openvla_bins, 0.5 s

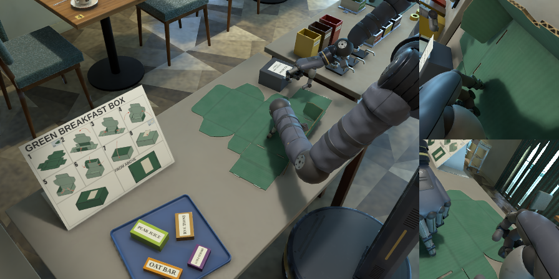R 339 -213 1537, -34 77 54, -94 -24 -25, 33, tips 16 13 115, 16 77 108, 6 44 74, -10 40 66, -22 39 60. L 262 -50 1517, -23 55 80, -57 59 -57, 76, tips 15 14 122, 15 -109 122, 6 -44 75, -10 -40 66, -22 -39 60. Base. Camera 1071, 0 -69 -72

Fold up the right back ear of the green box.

122 126 138 164 87 85 72 128 129 126 128 128 128 128 128 127 127 128 128 129 128 128 128 128 128 128 128 128 161 128 131 129 128 128 128 128 128 128 128 128 128 128 128 128 128 128 128
